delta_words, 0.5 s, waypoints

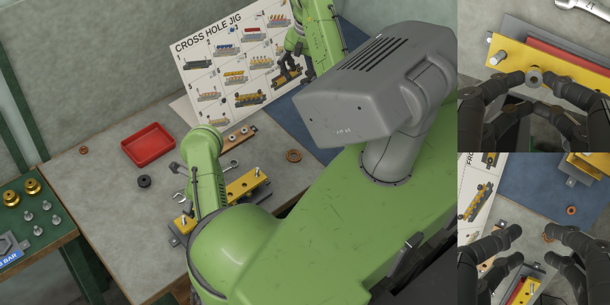R 194 986 1022, 0 100 0, 91 0 -41, 24, tips 18 -20 146, 18 20 147, -18 20 146, -18 -20 147. L -48 1113 676, 0 100 0, 52 0 85, 16, tips 19 16 146, 18 -17 146, -18 -6 142, -18 6 142. Base. Camera 1210, 1 79 61, 100 -1 0

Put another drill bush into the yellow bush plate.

R right 0 close 1i500500500m500500500r500500500 L down 6 away 1 tipaway 0 close 15t500488496i500516494m500505498r500495498 B500500500
